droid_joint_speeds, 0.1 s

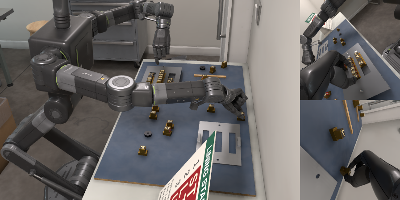R joints 92 21 -89 40 121 -44 -98, 763 -146 915, 64 -3 -76, 4 100 -1, 5, tips 15 31 124, 16 59 126, 7 44 69, -10 40 61, -21 39 56. L joints 94 55 -74 113 114 -73 -32, 398 137 987, -1 0 -100, 0 100 0, 17, tips 15 -25 124, 15 -70 126, 7 -43 74, -10 -40 66, -22 -40 59. Torso joints 234. Base. Camera 639 -1216 1670, -18 82 -55, 98 18 -5

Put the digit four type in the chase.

[0.00, 0.00, 0.00, 0.00, 0.00, 0.00, 0.00, 1.00, 0.000, 0.000, 0.000, 0.000, 0.000, 0.000, 0.000, 0.001, -0.017, 0.000, 0.009, -0.014, -0.004, 0.011, -0.013, 0.00, 0.00, 0.00, 0.00, 0.00, 0.00, 0.00, 0.83, 0.000, 0.000, 0.000, 0.000, 0.000, 0.000, 0.000, 0.000, 0.000, 0.000, 0.000, 0.000, 0.000, 0.000, 0.000, 0.000, 0.000, 0.000, 0.00]
